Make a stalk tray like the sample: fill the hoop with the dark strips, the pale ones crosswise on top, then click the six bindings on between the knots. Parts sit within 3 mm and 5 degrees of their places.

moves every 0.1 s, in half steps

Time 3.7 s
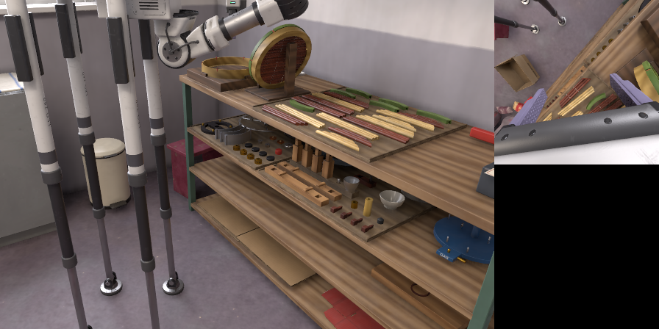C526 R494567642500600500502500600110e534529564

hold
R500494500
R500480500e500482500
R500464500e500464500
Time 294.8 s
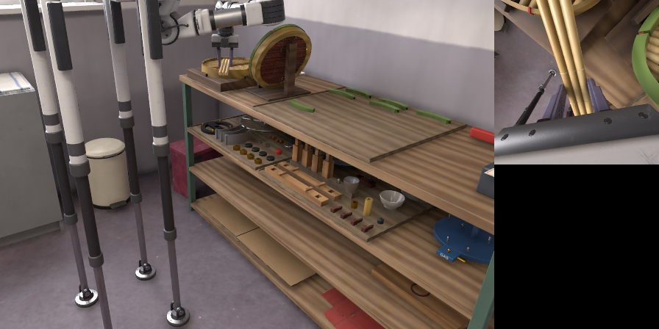C526 R483610708500600499600500493038e525543629

R498500637502568499500
R504498637502568499500
R511498636502568499500e468508611
R515498637502568499500e462514607
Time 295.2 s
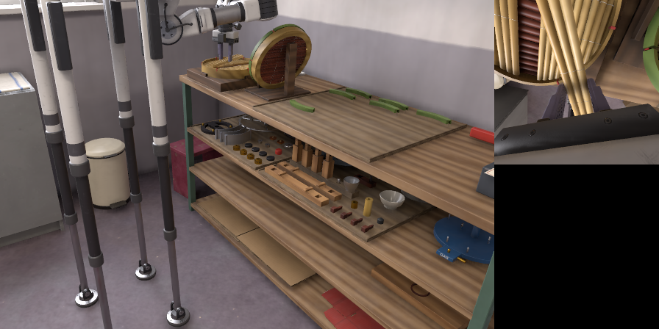C526 R483610735500600499585500448038e520543654

R519500635502564499500
R522504632502558499500
R524512616502540499500
R523520592502522499500
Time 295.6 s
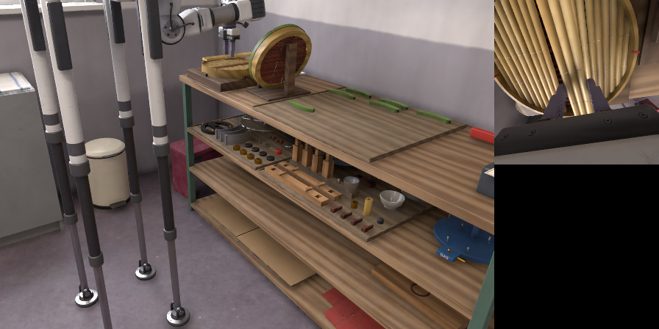C526 R486611761499600499559500420038e509546675

R518528555
R511532521
R506522504
hold
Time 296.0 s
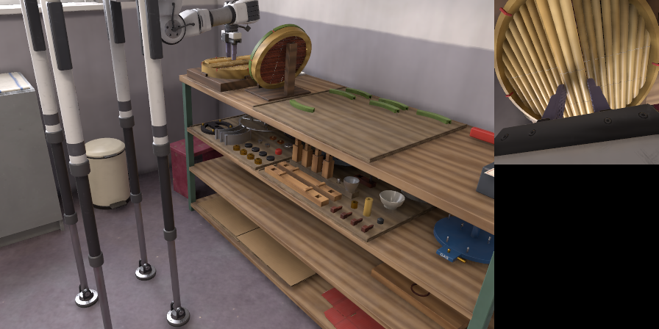C526 R488616768500600500557500418038e505550680

hold
hold
hold
R502500499
hold
R502500499
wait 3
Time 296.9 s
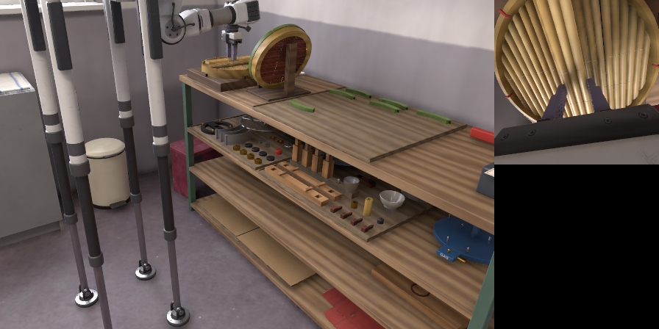C526 R489616768500600500557500418038e505550680

R500504500503502497500
R501510502504504494500
R501514502504502494500
R500516500504500494500
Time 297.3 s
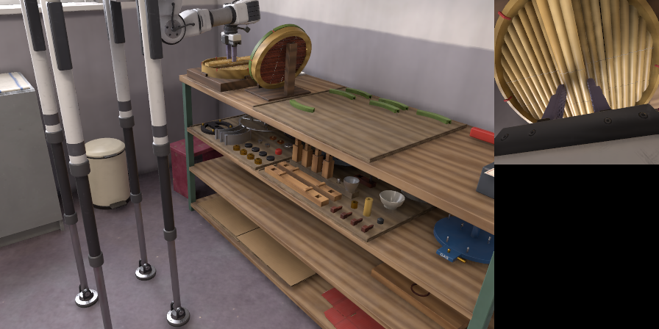C526 R489618768503600502556500417038e506550680

R497514497
R496510495
R497512497497500503500
R499518498495500509500
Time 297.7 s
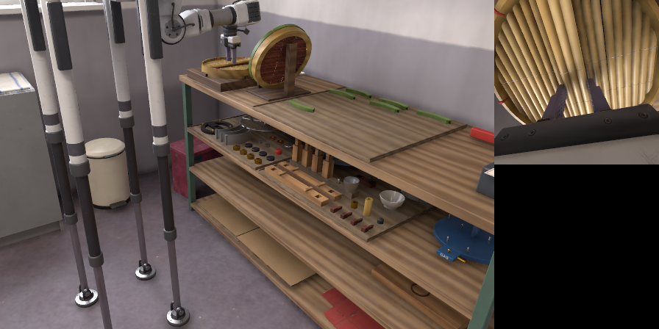C526 R488621767503600502556500417038e506551679

R498520501
R500514500497500503500
R501506502
hold
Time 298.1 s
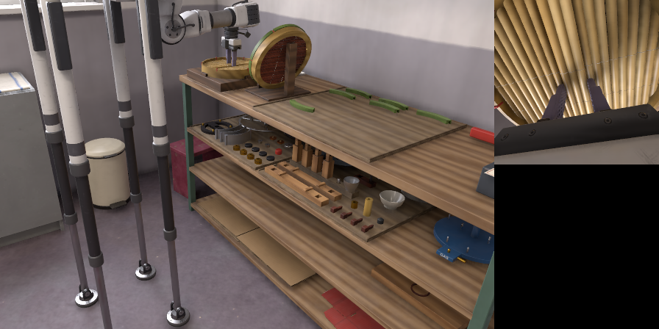C526 R488623768500600500556500417038e506553680

hold
hold
R499500498501500502510
R499500498501500502504
R500500500
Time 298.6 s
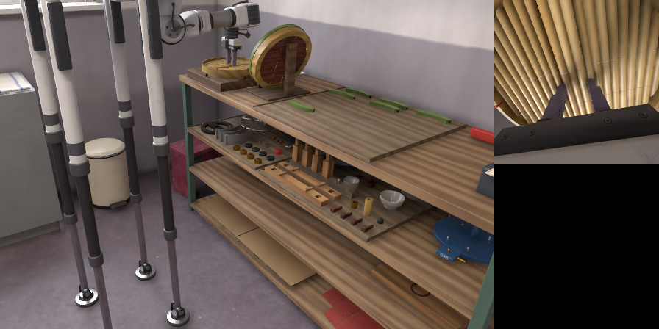C526 R488623767500600500556500417038e506553680

hold
hold
hold
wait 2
R500488500
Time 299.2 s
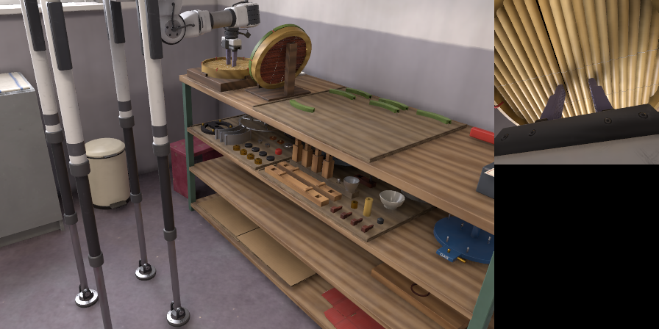C526 R488623767500600500556500417042e506553680

R500472500
R500454500
R500444496499500498494
R505448470499494498500
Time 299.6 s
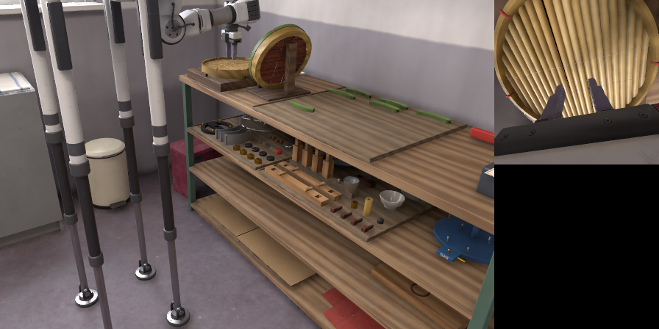C526 R488614767500600500556500417042e506549679

R509460438500486500500
R517478404500470500500
R519490384498456501500
R520498375498448501500
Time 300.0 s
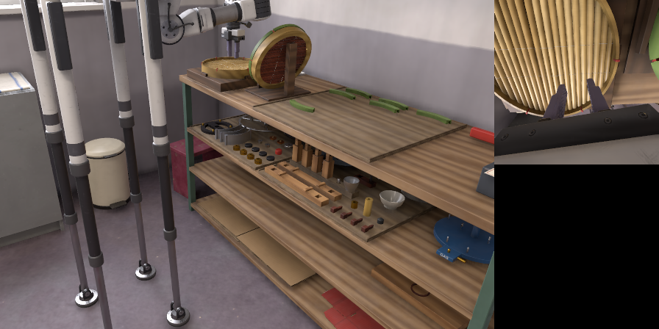C526 R491610750501600500570500429036e515544664

R518502376498448501500
R517504389498456501500
R514506408498468501500
R508510436
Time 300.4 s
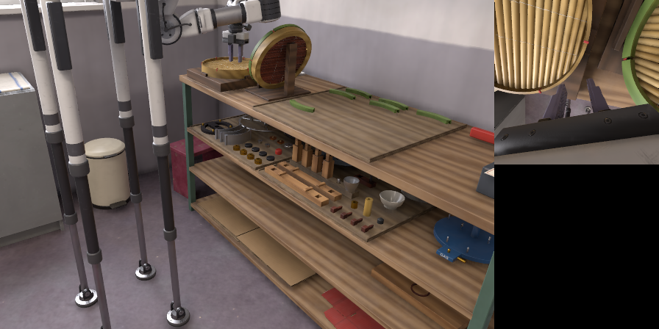C526 R494610726500600500589500454036e523543644

R506512461498494501500
R501510482
hold
R500502500
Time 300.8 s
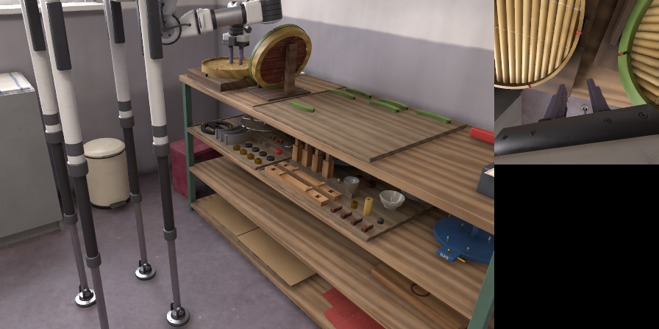C526 R495612723500600500589500455036e524544639

hold
hold
B498500500
B492501500
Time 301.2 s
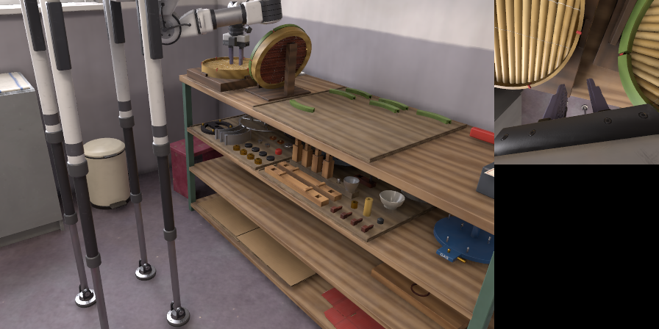C526 R495612723500600500589500455036e524544639

B487502500
B489501500
hold
R503502501
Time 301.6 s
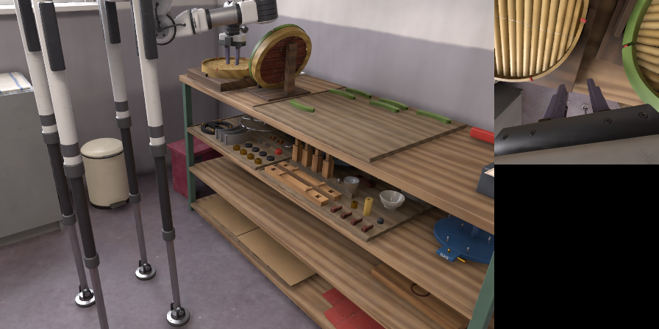C526 R491611721500600500589500455036e520544637

hold
hold
hold
hold
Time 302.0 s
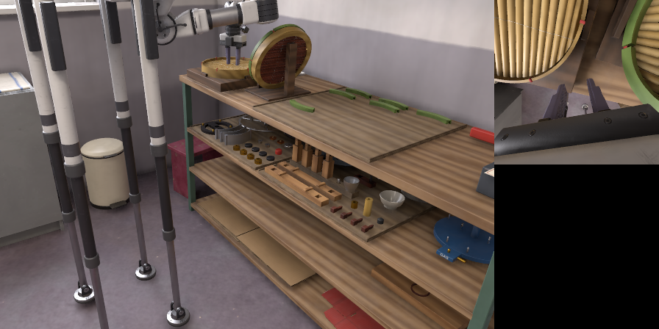C526 R491611721500600500589500455036e520544637

hold
R486496482
R472490459500498500500
R463490425500492500500
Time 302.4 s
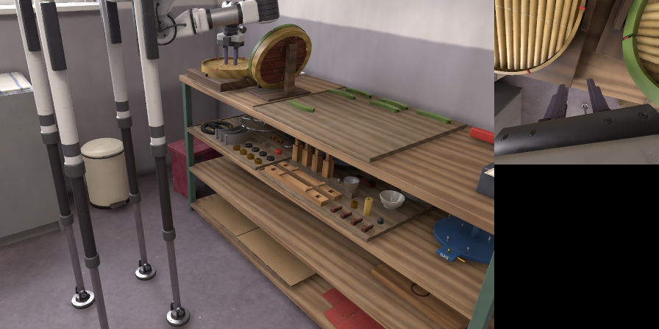C526 R488610716500600500590500456036e521543635

R462492397500486500500
R471496376500478500500
R485498368500470500500
R503500365499464503500
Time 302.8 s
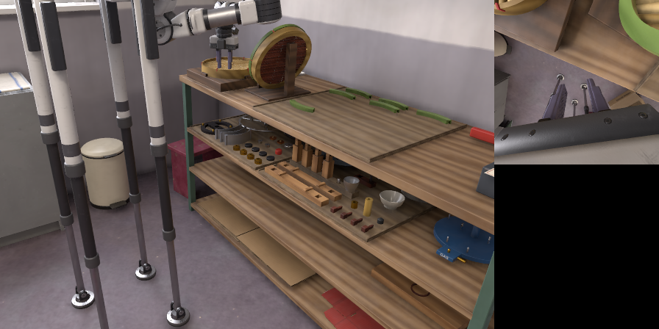C526 R483610695501600501595500469036e521540614

R520502364499464503500
R538502367498464501500
R554500374498464501500e440520339
R572500386498462501500
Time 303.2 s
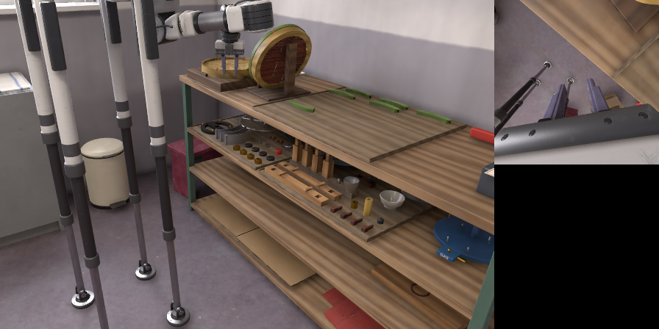C526 R491609665500600500600500497036e513543582

R586500398500462500500
R602502411500464500500
R611502424500464500500
R623504441497464499500
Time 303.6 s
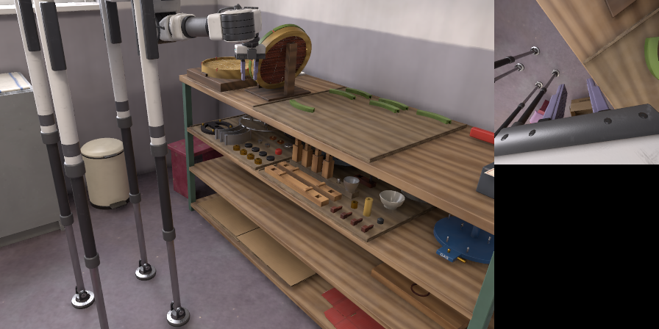C526 R512610648499600501597500523036e499547560

R630508458499464498500
R633516478499464498500
R634524495500464500500
R631534513499466498500
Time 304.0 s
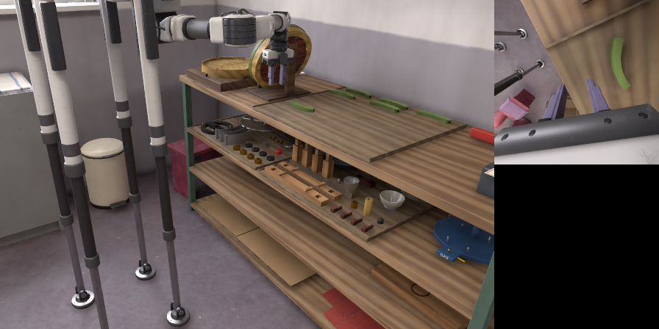C526 R538614643499600500589501546036e500550561

R624544527499470498500
R601550536501480497500
R578552537501490497500
R546544529
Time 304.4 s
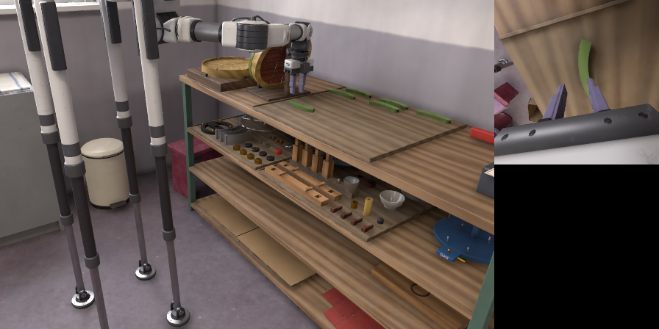C526 R557624649499600500583501556036e509556573

R523534519
R508518510
R502508504
hold
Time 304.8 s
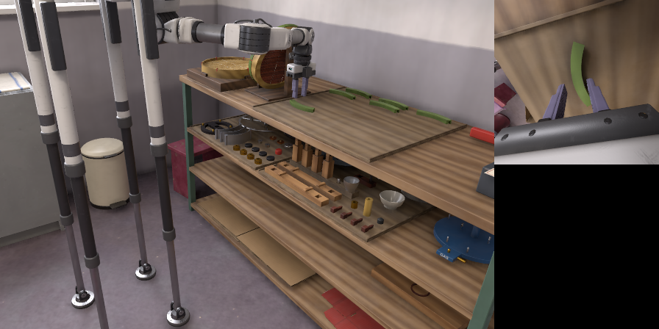C526 R559627651500600500583500556036e511558576

hold
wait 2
R503514497
R507528495500502500500
R507540495
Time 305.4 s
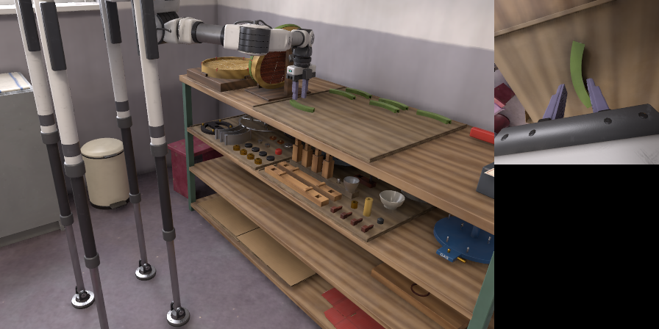C526 R559630650500600500583500556036e511559576

R504540498
R500536500
R500526500
R500514500
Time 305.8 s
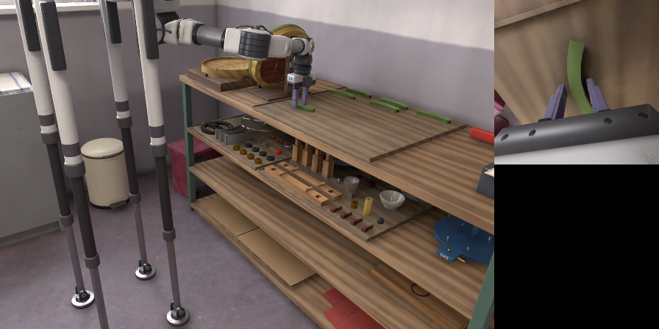C526 R559637650500600500583500556036e511563576

hold
hold
R500500500500500500473
hold
hold
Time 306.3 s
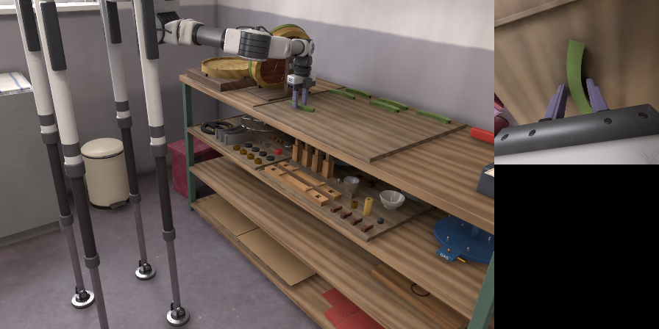C526 R560637650500600500583500556028e511563576

hold
hold
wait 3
R500488500
R497472499e498492496
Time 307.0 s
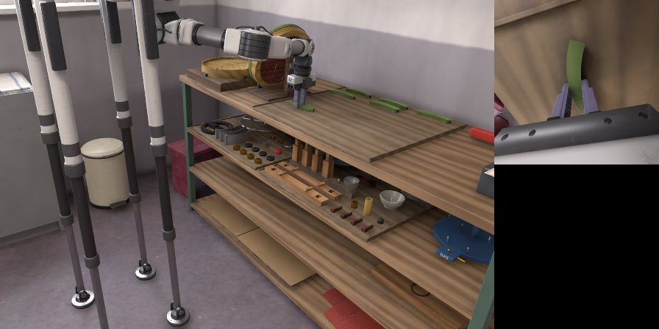C526 R559637650500600500583500556019e511563576

R494454496e497480493
R487440490e491474482
R474432478
R457428470
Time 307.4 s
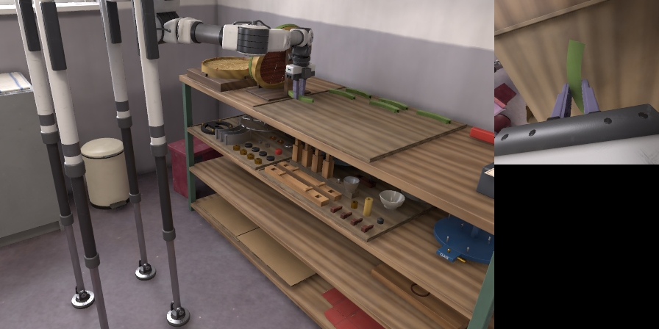C526 R557625648500600500583500556019e509558572

R443436467
R431444474
R408456486
R385464500499500503500
